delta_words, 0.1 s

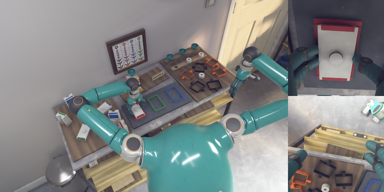R 454 935 807, 0 100 1, -73 1 -68, 99, tips 0 -59 145, 12 57 147, -12 57 147. L -132 1076 786, -1 100 1, 89 0 46, 53, tips 0 35 145, 12 -35 146, -12 -35 146. Base. Camera 1117, -6 77 64, 100 8 0

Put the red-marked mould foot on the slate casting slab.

R right 0 open 1t500500500i500500500m500500500 L down 2 tipaway 0 close 10t500499500i500501500m500501500 B500500500
